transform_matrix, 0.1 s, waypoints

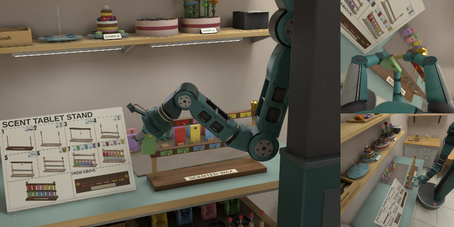R 351 340 217, 83 1 -56, 25 -90 35, 44, tips 0 -33 152, 21 12 150, -30 17 152. Base. Camera -935 697 667, 91 -31 -28, -33 -94 -3
matrix: 0.498 0.248 0.831 0.351 0.430 -0.903 0.012 0.340 0.753 0.351 -0.557 0.217; gripper: 0.044; thumb: 0.000 -0.033 0.152; index: 0.021 0.012 0.150; middle: -0.030 0.017 0.152
base: 0.000 0.000 0.000

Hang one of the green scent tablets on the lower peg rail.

matrix: 0.494 0.251 0.832 0.347 0.438 -0.899 0.011 0.303 0.751 0.360 -0.554 0.165; gripper: 0.029; thumb: 0.000 -0.026 0.150; index: 0.020 0.012 0.150; middle: -0.022 0.013 0.150
